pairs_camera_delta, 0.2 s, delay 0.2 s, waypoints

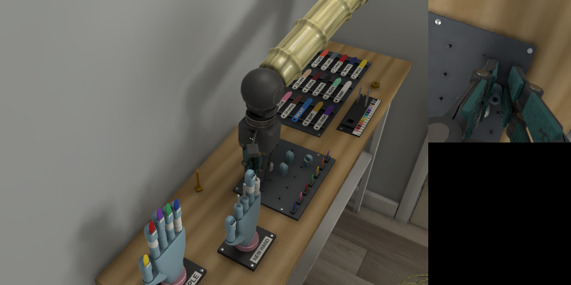R 102 67 1048, 2 76 65, -84 -34 42, 17. Camera 791, -3 -74 -67

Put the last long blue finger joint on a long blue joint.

position x=-2 y=-14 z=-19 rotation rx=-0.2 ry=+0.4 rz=+0.3 grip=-16
